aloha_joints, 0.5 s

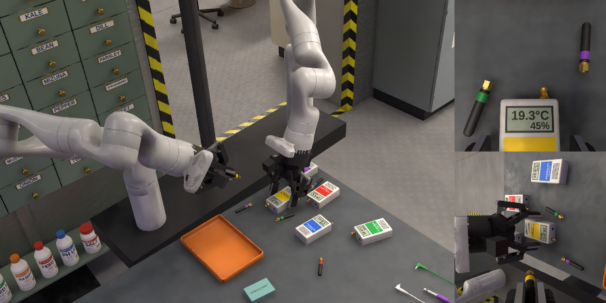R joints -75 53 -101 97 10 74 158, 410 -284 202, 0 72 -69, 0 -69 -72, 8. L joints 49 33 10 89 -29 49 70, 419 -112 28, -2 -35 -94, -100 6 0, 64. Camera 1182 -837 971, -65 47 -60, 65 76 -10
[0.851, 0.574, 0.181, 1.556, -0.513, 0.863, 1.225, 0.75, -1.306, 0.928, -1.759, 1.694, 0.173, 1.291, 2.751, 0.09]

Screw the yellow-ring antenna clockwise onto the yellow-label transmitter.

[0.852, 0.573, 0.180, 1.558, -0.514, 0.860, 1.225, 0.40, -1.306, 0.928, -1.759, 1.694, 0.172, 1.291, 2.751, 0.00]
